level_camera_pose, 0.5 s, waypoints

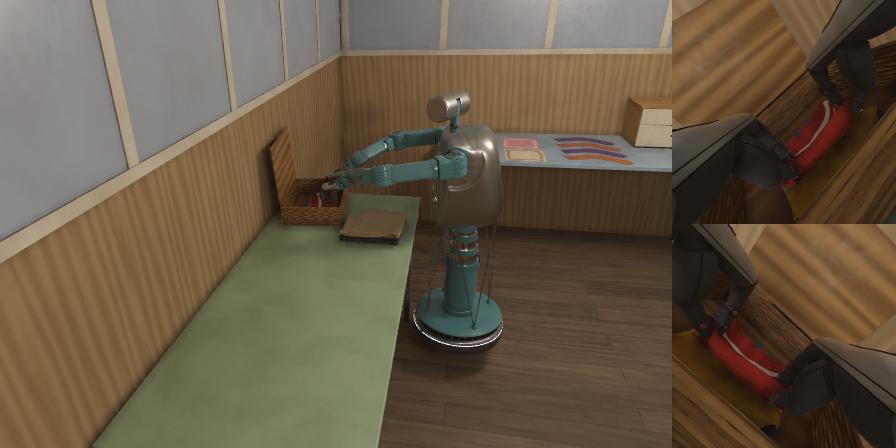R -59 965 2431, -22 98 -2, -97 -22 6, 0, tips 13 34 124, 21 48 125, 9 51 125. L -74 966 2305, -18 97 18, 92 23 -32, 0, tips 16 -37 125, 22 -51 126, 4 -51 123. Base. Camera 1040, -1 43 90, 100 3 0
R485741858478598498403478506000t500500500i500500500m500500500 L481741826482597518592523468000t500500500i500500500m500500500 B500500500

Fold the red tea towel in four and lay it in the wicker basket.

R485741858478598498403478506040t501485500i500527499m495523500 L481741826482597518592523468040t499518499i500475499m500477502
